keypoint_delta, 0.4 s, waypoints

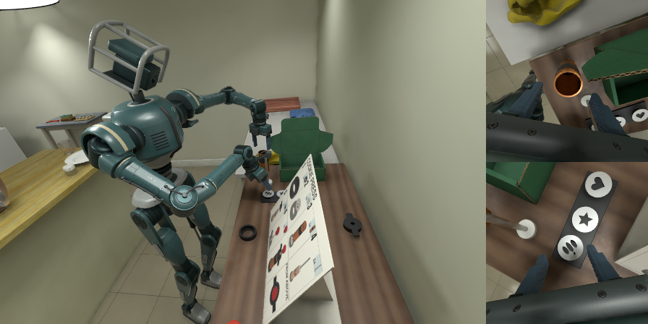R 18 615 840, 34 92 20, 50 0 -86, 63. L 30 543 1078, -1 100 -1, 75 0 -66, 75. Base. Camera 698, -6 50 86, 99 13 0

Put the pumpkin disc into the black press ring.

R501500499500500502500500502 L500509499500500502500500502 B500500500
